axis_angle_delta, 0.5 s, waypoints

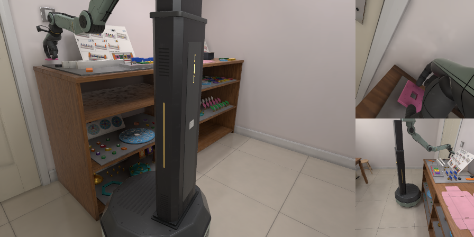R 849 -109 927, 1 0 -100, 97 -25 1, 32, tips 21 22 132, 22 91 133, 8 54 76, -14 52 67. Base. Camera -483 756 1045, 41 -84 -35, -89 -45 2

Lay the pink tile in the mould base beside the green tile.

position: -19.1 -3.8 5.5; rotation: -0.10 -0.80 -0.59 1.9; gripper: 1.7; thumb: 0.1 1.2 -0.3; index: 0.1 -1.1 -0.3; middle: 0.0 0.0 0.0; ring: 0.0 0.0 0.0
base: 0.0 0.0 0.0
